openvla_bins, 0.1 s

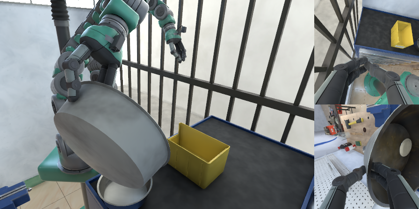R -140 -15 329, -29 88 -38, 50 47 72, 0, tips 0 -7 146, 12 7 145, -12 9 145. L 115 -223 901, 33 94 -5, -66 20 -73, 0, tips 0 3 144, 12 -6 146, -12 -6 146. Camera 435, 3 -92 -40

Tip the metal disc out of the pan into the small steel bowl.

128 129 130 116 128 135 1 128 128 128 128 128 128 128 128 128 128 128 128 128 128 128 0 128 128 128 128 128 128 128 128 128
